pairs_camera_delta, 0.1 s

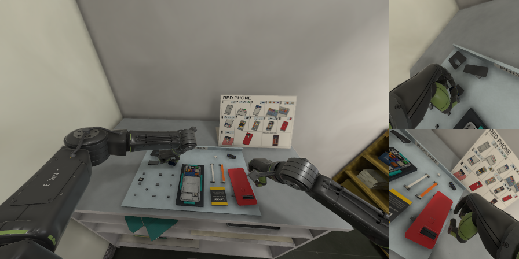R 242 203 535, -1 79 62, -7 -62 78, 5, tips 17 33 106, 18 61 108, 6 44 75, -10 40 66, -21 39 60. L -119 161 651, -1 79 61, 92 24 -30, 0, tips 17 -35 106, 19 -55 108, 6 -44 69, -10 -41 61, -21 -40 55. Base. Camera 558, 0 -79 -61

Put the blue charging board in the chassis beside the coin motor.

R: position x=+0 y=+0 z=+0 grip=+1 thumb thumb_x=+0 thumb_y=+0 thumb_z=+0 index index_x=+0 index_y=+0 index_z=+0 middle middle_x=+0 middle_y=+0 middle_z=+0 little little_x=+0 little_y=+0 little_z=+0 | L: position x=+17 y=+14 z=-28 rotation rx=-0.1 ry=+7.3 rz=+5.7 thumb thumb_x=+0 thumb_y=-2 thumb_z=-1 index index_x=+0 index_y=+2 index_z=-1 middle middle_x=+0 middle_y=+0 middle_z=+0 ring ring_x=+0 ring_y=+0 ring_z=+0 little little_x=+0 little_y=+0 little_z=+0 | base forward=+0 left=+0 turn_left=+0.0
